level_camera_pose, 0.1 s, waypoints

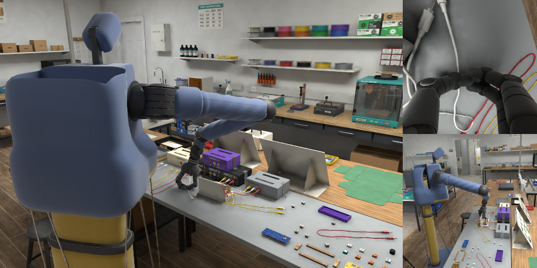R -117 884 1727, -31 95 0, -95 -31 -1, 0, tips 0 -5 156, 15 3 158, -15 3 158. Base. Camera 890, 0 30 95, 100 1 0
R471721682469595500405469499000t500500500i500500500m500500500 B500500500

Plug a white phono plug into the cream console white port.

R462721682470595500405470498001t500512492i500489493m500489493
